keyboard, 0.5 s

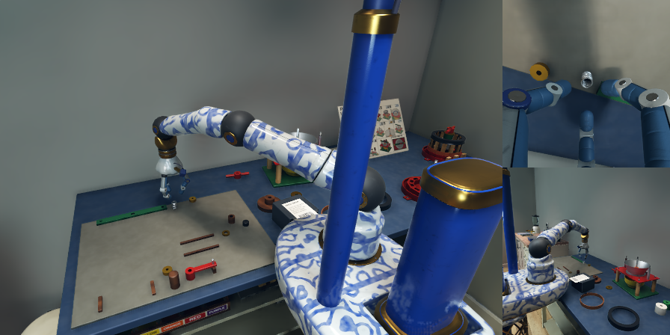R -289 607 958, 0 100 0, -97 0 -23, 40, tips 0 -28 146, 24 14 146, -24 14 146. Base. Camera 686, 0 47 88, 100 0 0

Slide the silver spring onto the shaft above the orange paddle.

> a1 f39 x10 thumb 0 7 -1 index -9 -5 -2 middle 8 -5 -3
